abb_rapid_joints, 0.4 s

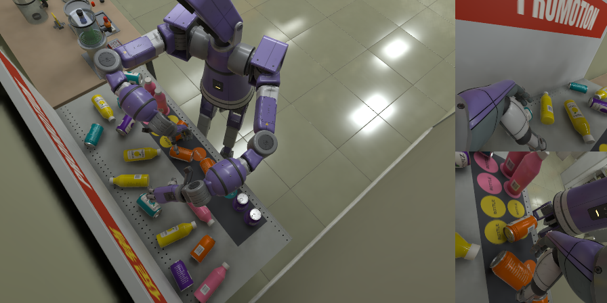R joints 103 34 -110 110 -67 66 50, 339 -35 92, 26 38 -89, -94 -12 -33, 78, tips 15 1 125, 21 93 126, 4 93 126, -13 94 121. L joints 87 25 -77 57 119 -59 -8, 557 7 174, -40 -46 -79, -76 65 1, 77, tips 15 0 125, 21 -93 126, 4 -93 125, -12 -93 122. Torso joints 530. Base. Camera 785 315 1214, -41 -12 -90, -42 91 7
T_ROB_R: MoveAbsJ [103.4,33.6,-109.6,109.8,-67.1,66.1,50.3], vmax, fine, tool0;
T_ROB_R: g_MoveTo 77.7;
T_ROB_R: Set_thumb [15.2,0.6,124.7];
T_ROB_R: Set_index [21.1,93.4,125.7];
T_ROB_R: Set_middle [4.1,93.1,125.9];
T_ROB_R: Set_ring [-13.0,93.9,121.4];
T_ROB_L: MoveAbsJ [87.1,25.0,-77.1,57.4,118.7,-59.4,-8.2], vmax, fine, tool0;
T_ROB_L: g_MoveTo 77.3;
T_ROB_L: Set_thumb [15.3,-0.3,124.6];
T_ROB_L: Set_index [21.0,-92.6,125.7];
T_ROB_L: Set_middle [3.6,-92.8,124.8];
T_ROB_L: Set_ring [-12.2,-93.4,121.8];
Set_torso [530.3];
Set_base [0.0,0.0,0.0];

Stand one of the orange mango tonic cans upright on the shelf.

T_ROB_R: MoveAbsJ [102.3,33.2,-109.7,108.4,-67.0,66.3,48.7], vmax, fine, tool0;
T_ROB_R: g_MoveTo 77.4;
T_ROB_R: Set_thumb [15.2,0.7,124.8];
T_ROB_R: Set_index [21.1,92.8,125.7];
T_ROB_R: Set_middle [4.1,93.3,125.9];
T_ROB_R: Set_ring [-12.9,93.5,122.2];
T_ROB_L: MoveAbsJ [87.0,24.9,-77.1,57.3,118.8,-59.4,-8.2], vmax, fine, tool0;
T_ROB_L: g_MoveTo 77.8;
T_ROB_L: Set_thumb [14.7,-0.5,123.7];
T_ROB_L: Set_index [21.0,-92.2,124.8];
T_ROB_L: Set_middle [3.6,-93.0,124.8];
T_ROB_L: Set_ring [-12.2,-93.6,121.8];
Set_base [0.1,0.2,0.0];
